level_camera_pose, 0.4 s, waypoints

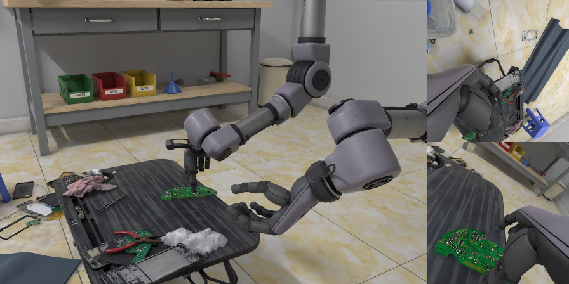R -57 487 1028, -1 100 0, -15 0 99, 54, tips 15 -1 125, 25 93 126, 5 44 74, -11 40 66, -27 37 60. L 45 320 600, -84 2 54, 8 -98 17, 19, tips 15 -30 124, 22 -64 125, 5 -64 125, -12 -64 122, -32 -65 109. Base. Camera 795, 0 34 94, 100 -1 0
R486622507499600500485500599054t500500500i500500500m500500500r500500500l500500500 L511580400416502554508402517019t500500500i500500500m500500500r500500500l500500500 B500500500

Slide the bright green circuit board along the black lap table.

R486628507501600505485495599054i500501500m500500499r500500499 Lm500501499
